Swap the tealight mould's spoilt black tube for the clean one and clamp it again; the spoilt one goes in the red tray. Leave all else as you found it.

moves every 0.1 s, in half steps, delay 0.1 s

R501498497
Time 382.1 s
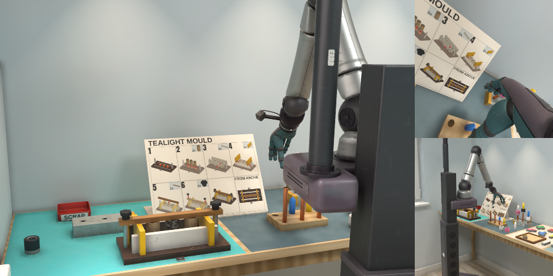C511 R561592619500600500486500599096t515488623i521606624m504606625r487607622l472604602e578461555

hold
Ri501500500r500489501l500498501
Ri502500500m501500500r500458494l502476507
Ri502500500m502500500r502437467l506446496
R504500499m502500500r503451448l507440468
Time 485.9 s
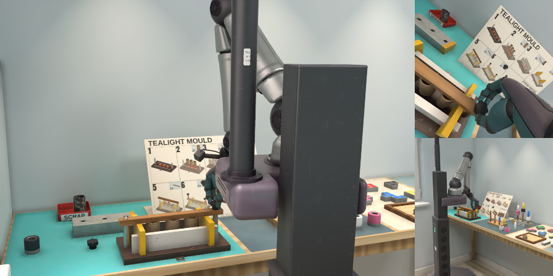C511 R508613572500600500469500595023t514527624i524565625m506566625r490541557l478541552e515474553

R502498495500574500500
Rr500501499e460500442
hold
R503498497
hold
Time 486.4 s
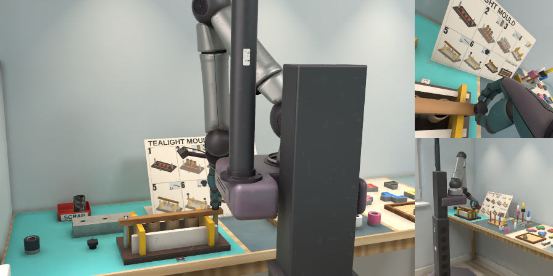C511 R508613572500600500509500600023t514528624i524565625m506566626r490543556l478542551e504474539

hold
R503498497500526500500e481502466
R504498499500552500500
R501496497503574501500e483502470
R501498497501588502500e506500515
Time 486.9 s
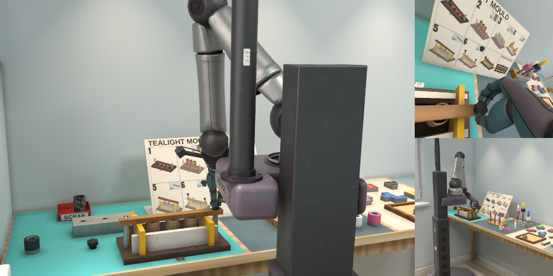C511 R508613572501600500525499597023t515527624i525565625m506566626r490543556l478542551e502474535

R501498497501598502500
R503498497498606501500t506528490m500486494
R502498495498604501500
R502498495497578499500
Rt510528490m499484493
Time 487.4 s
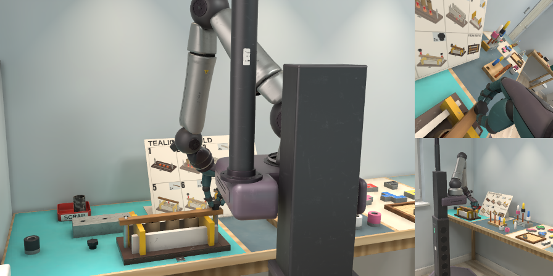C511 R508613572500600501581499559022t511528624i525564625m506567626r490543556l478542551e503475541

R503496497498518501500
R503496497
hold
Rt512527490i496485495m500486494
R503498497500500500500t507514496i498493498m500493497
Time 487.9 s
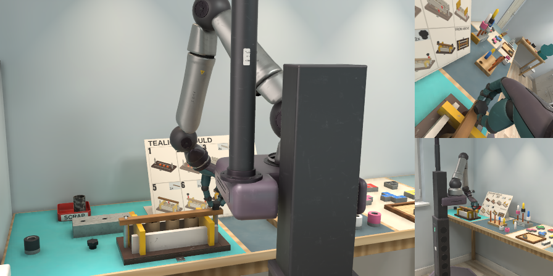C511 R508613572500600500587500548021t511529624i525564625m506565625r490543556l478542551e504476544

Rt499500500i500499500m499500500
Rt499498500i500502500m500502500
Rt500496500i500504500m500504500
Rt502494500i499506500m500506500r500499502l500499501
R502498499t503495500i499506500m500505500r500497503l501498505
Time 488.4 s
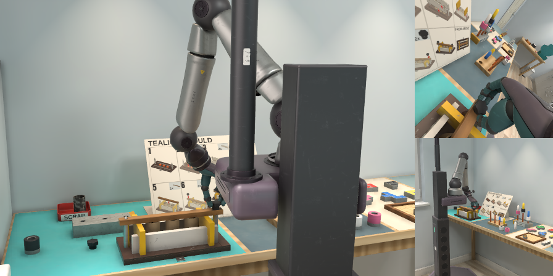C511 R508613572500600500587500549028t510526624i525568625m506569625r490543556l478542551e504476544

Rt503497500i499503500m500502500r500498506l500499503
Rr500499504l501498503
R502486499t502500500l501498503
R501464497i499499500r500500502
R481454494500488500500r500500502l500500502
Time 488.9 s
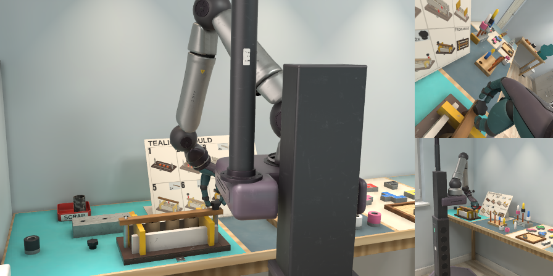C511 R508612572500600500587500549035t514522624i524572625m506572625r490540562l479538557e505476544

R445458490500468500500r500500502
R407472485500448500500t500497500i500504500m501503500r500500502l500500501
R382484482500438500500r500500502l500500501e476502464
R373494479500436500500i500503500m500503500
R370498477500436500500l500501501
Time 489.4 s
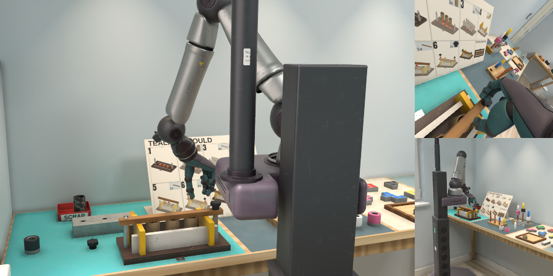C511 R493605570500600500571500571040t515519624i524575625m507575625r490540565l479538559e507472539

R368498478500436500500
R369498480501436502500
R368498478501436502500e468518482
R370500477501436502500e468520484
R370498477501436502500e469522486
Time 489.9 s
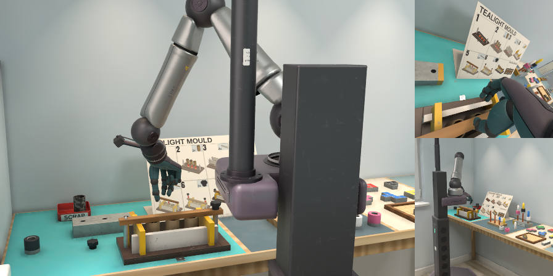C511 R466605565501600500532500595041t515519624i524575625m506576625r490540566l478539560e501475535

R371500479500436500500e470524494
R371500479501436502500e471526498
R371506479500434500500e468530501
R377516479501432502500
R389532483501432502500
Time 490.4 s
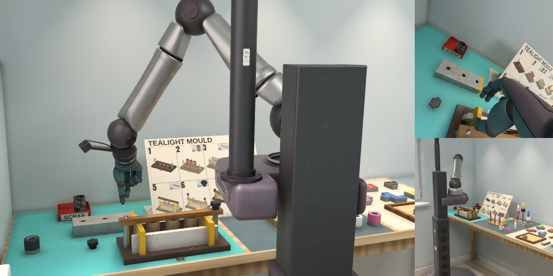C511 R438606560501600500486500599041t515519624i524575625m506576625r490540566l478539560e494480533

R405550486501430502500
R424568490501430502500
R442582492501430502500
R461594493498434501500
R479592495498444501500
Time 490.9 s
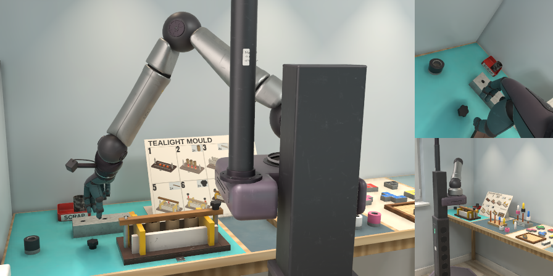C511 R420618558500600501440499580041t515519624i524575625m506576625r490540566l478539560e486490536

R493580498498458501500
R501558497498474501500
hold
R504512499
hold
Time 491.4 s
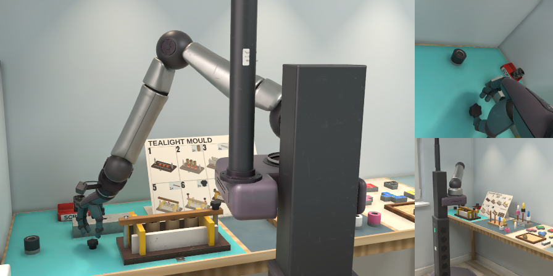C511 R418632557501600500423500563041t515519624i524575625m506576625r490540566l478539560e482501541

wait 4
R504498499
hold
R504498499
hold
hold
R504514499
R504530499501502502500
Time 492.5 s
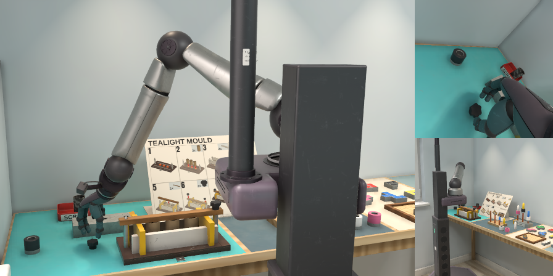C511 R418632557500600500423500563041t515519624i524575625m506576625r490540566l478539560e482501542

R504540499
R502536499t500504500i500495500m500495500
R502522499
Rt500504500i500495500m500495500
Rt500503500i500495500m500495500
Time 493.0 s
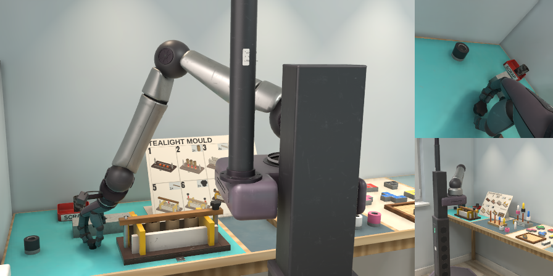C511 R418638558500600500423500564034t515522624i524571625m506571625r490540566l478539560e480507544

Rt500503500i500495500m500495500
Rt500503500i500495500m500495500
Rt500503500i500495500m500495500
Ri500498499m500498499
Rt501515497i499494498m500494497r500501498l501500498
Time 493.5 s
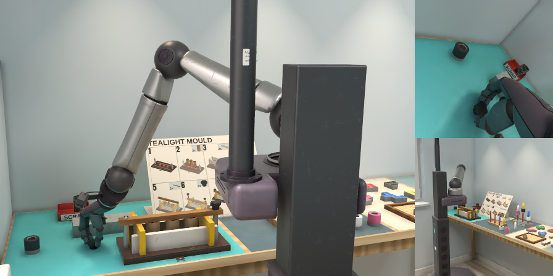C511 R418638558500600500423500564026t515524624i524565626m506565626r490540566l478539560e480507544

Rt503526492i498490496m500490495r500500497
R504496499t503528490i498488496m500488495l501500497
R504478499500492500500t503528490i498486496m499487495r500500497
R504454499500480500500m499486495r500500497l500500498
R502430499500460500500t502526491r500500497l500500498
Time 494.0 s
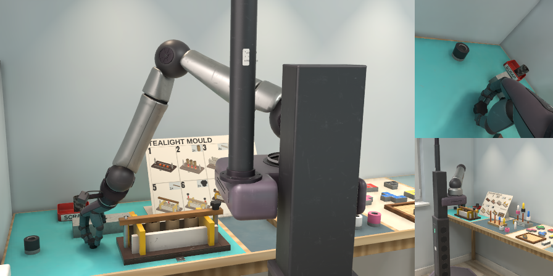C511 R418637557500600500422500562023t515527624i523565625m506565625r490540562l479539556e480507545

R503416497500442500500i499485495r500500497l500500498
R506410498500430500500
R509410497500424500500r500501497l500501498
R516416496500424500500
R521420494500424500500
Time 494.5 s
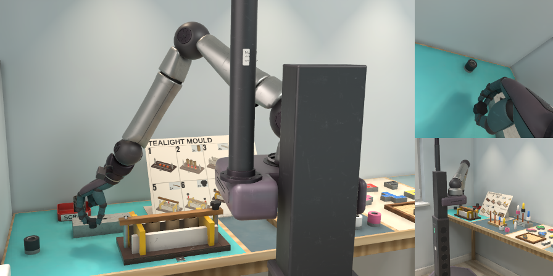C511 R419620557500600500403500524023t515527624i525565625m506565625r491541558l479540553e492495553

R529428492500424500500r499501499l500501498
R534436489500422500500
R544446486500422500500
R554458484500422500500r500502499
R567472480498424501500e564514553
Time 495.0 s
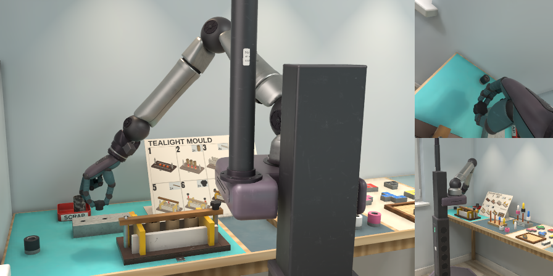C511 R425607555500600501405500470023t515527624i525565625m506565625r490542556l478541551e509490567

R576486476498424501500e558518547
R582498474498424501500
R578508475497424499500
R563520481499434498500
R544526486499446498500
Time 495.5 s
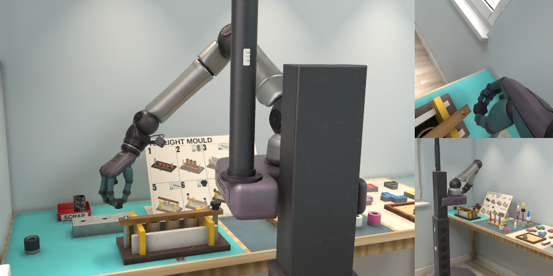C511 R441605551499600501434500425023t515527624i525565625m506565625r490543556l478541551e521494577

R524522491500466500500
hold
hold
hold
Rt503527490
hold
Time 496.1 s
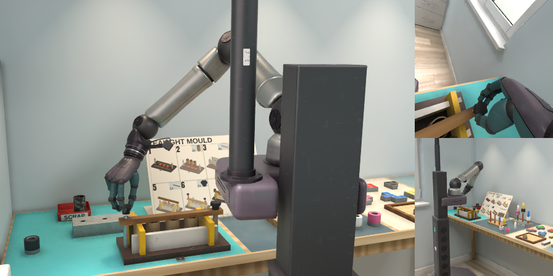C511 R445609550500600501450500413023t515527624i525565625m506565625r490543556l478541551e521498580

R501502497
R501506497499500498500
R500510496
R500510496
R501510497
R502510499
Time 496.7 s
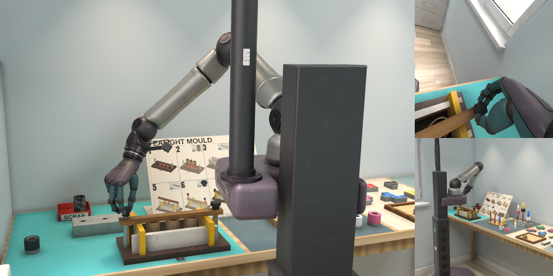C511 R444611550501600500450500413023t515527624i525565625m506565625r490543556l478541551e520500580

R502508499500520500500
R502504499500558500500
R502502499500592500500
R502502499501614502500
R502502499501622502500
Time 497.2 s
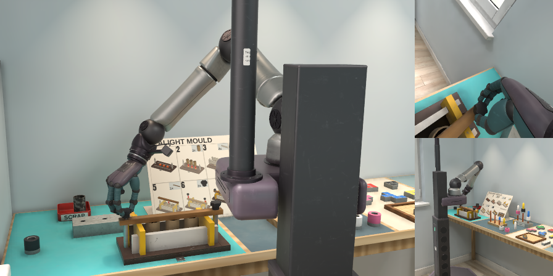C511 R444612550501600500425500434023t515526624i525564625m506564625r490543556l478541551e522497579

R502502499500624500500
R503502501500624500500e454452438
R503502501502624499500
R504498500502602499500e443472438
R506494500502566499500t505529490i497488496m499488495
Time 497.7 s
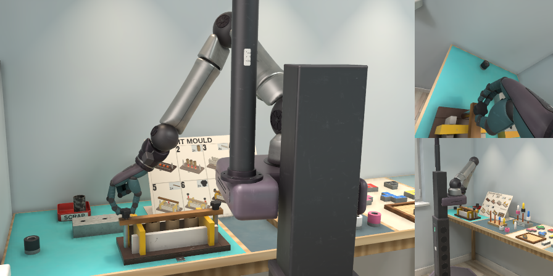C511 R444612550500600499401500514023t514525624i524563625m506564625r490543556l478541551e517487569

R506492500
hold
hold
hold
Rt502521494i499489497m500490496
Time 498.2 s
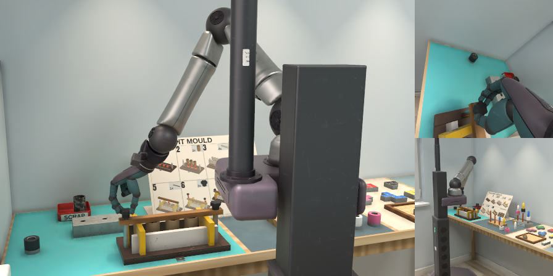C511 R444611550500600500406500534023t516526624i523565625m506565625r490543556l478541551e513484564

Rt501507499i500496499m500496499
Rt500499500i500501500m500501500
Rt500497500i499503500m500503500
Rt500495499i499504499m500504499
Rt500495500i500506500m500507499r500498504l500500503
Rt500497500i501504500m500505500l500499503
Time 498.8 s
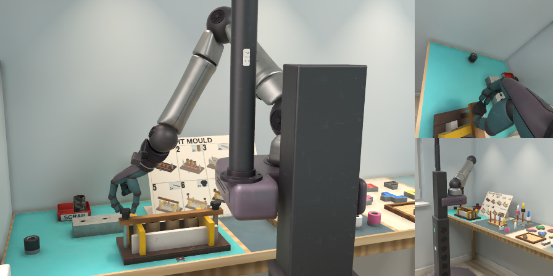C511 R444611550500600500406500534032t516522624i523569625m506569625r490543556l478541551e513484564

Rt499500500r500498507l501498506
Rr500500504l500499503
R496502501r500500504l500500503
R490504502l500500502
R480506492r500500502
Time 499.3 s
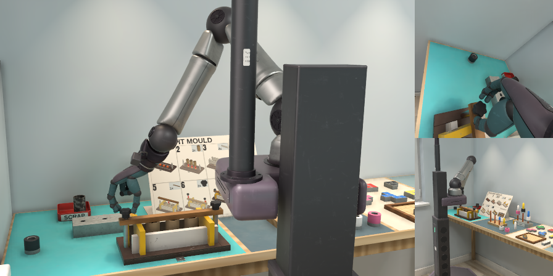C511 R444611551500600500406500534037t515521624i524572625m506573626r490541564l478540557e513484563

R474502482l501500501
R466500483r500499501l501500501
R461498493t502504501r500499501
R459500511t503507500
R465500528t501510500l500500501
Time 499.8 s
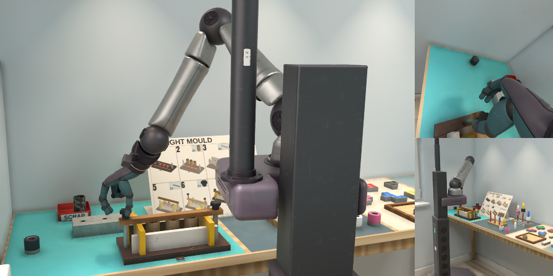C511 R438612548501600499406501534043t516514625i524572625m506573626r490540566l479539559e508485561

R484500542t499511499
R503498550t496509499
R527498543t493505499
R542500527t492499500
R548502504t493495500
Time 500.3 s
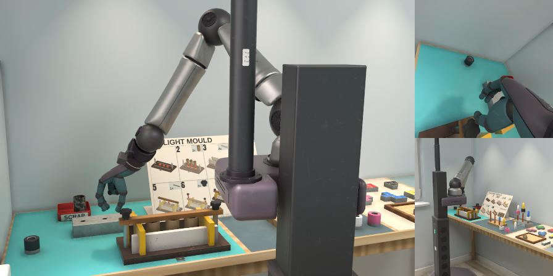C511 R436612556500600500406500534027t518531623i524572625m506573626r490540566l479539560e508485561

R545502483t495492501
R535502468t498489502
R521500458t501489502
R500500455t504490501
R483500459t506494501
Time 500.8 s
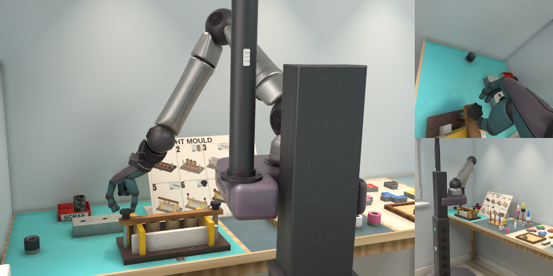C511 R442612553500600500406500534037t508521624i524572625m506573626r490540566l479539560e512485564

R469500473t508498501e471506485
R462498490t508502500
R461498510t506506500
R467498525t503508499
R483498540t500510499
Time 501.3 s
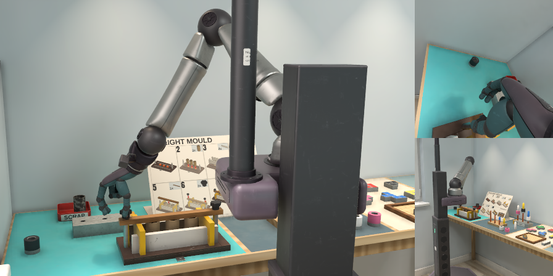C511 R436612549501600499406501534045t519512625i524572625m506573626r490540566l479539560e507486561

R503498548t497511499
R525500544t493509499
R543500529t491503500
R551502505t489497501
R548502485t492491501
